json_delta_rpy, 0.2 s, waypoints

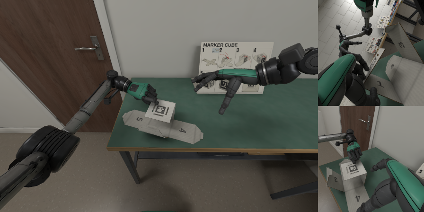R 457 -165 1013, -12 46 -88, 86 49 14, 96, tips 15 -11 123, 21 100 126, 4 139 114, -16 134 108, -32 123 86. L 553 21 894, 3 -70 -71, 63 57 -53, 28, tips 16 -17 107, 16 -76 107, 6 -44 75, -10 -40 67, -21 -39 60. Base. Head 0 34. Camera 162 0 1259, 72 0 -69, 0 -100 0

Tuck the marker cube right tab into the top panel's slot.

{"right": {"position": {"x": 0.2, "y": 0.0, "z": -0.1}, "thumb": {"thumb_x": 0.5, "thumb_y": 0.4, "thumb_z": -0.1}, "middle": {"middle_x": 0.0, "middle_y": 0.5, "middle_z": 0.6}, "ring": {"ring_x": -0.1, "ring_y": 0.1, "ring_z": -0.1}, "little": {"little_x": -0.6, "little_y": 0.4, "little_z": -1.1}}, "left": {"position": {"x": 12.1, "y": -0.1, "z": 0.0}, "rotation": {"roll": 0.2, "pitch": -0.2, "yaw": 0.1}, "thumb": {"thumb_x": 0.5, "thumb_y": -0.7, "thumb_z": -0.5}, "index": {"index_x": -0.2, "index_y": -0.6, "index_z": -0.3}, "middle": {"middle_x": 0.0, "middle_y": 0.0, "middle_z": 0.1}, "ring": {"ring_x": 0.1, "ring_y": -0.5, "ring_z": -0.4}, "little": {"little_x": -0.7, "little_y": 0.8, "little_z": 0.6}}, "base": {"forward": -10.4, "left": 0.0, "turn_left": -0.1}, "head": {"pan": 0.1, "tilt": 0.0}}
